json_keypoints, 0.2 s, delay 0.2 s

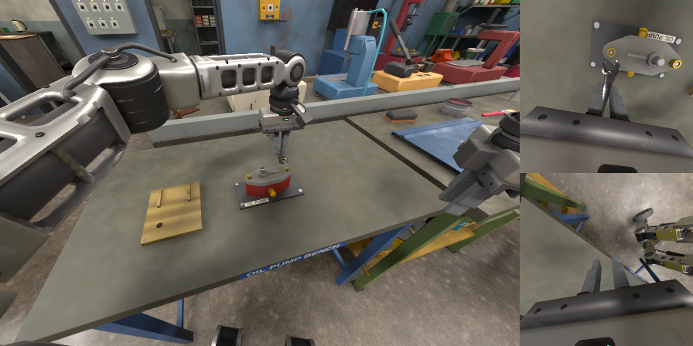R 350 -310 143, 0 0 -100, -96 27 0, 20. L 541 1 94, 0 0 -100, -33 94 0, 13. Base. Head 7 43. Camera 122 9 392, 72 8 -69, 11 -99 0
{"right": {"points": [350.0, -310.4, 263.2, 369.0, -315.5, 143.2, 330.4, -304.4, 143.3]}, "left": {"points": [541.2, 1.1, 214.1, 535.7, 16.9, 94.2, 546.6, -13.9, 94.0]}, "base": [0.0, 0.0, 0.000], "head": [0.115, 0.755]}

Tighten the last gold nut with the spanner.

{"right": {"points": [349.9, -310.4, 263.2, 369.0, -315.4, 143.2, 330.3, -304.5, 143.3]}, "left": {"points": [537.3, -0.9, 201.8, 533.9, 9.0, 81.9, 540.5, -10.1, 81.8]}, "base": [0.1, 0.1, 0.000]}
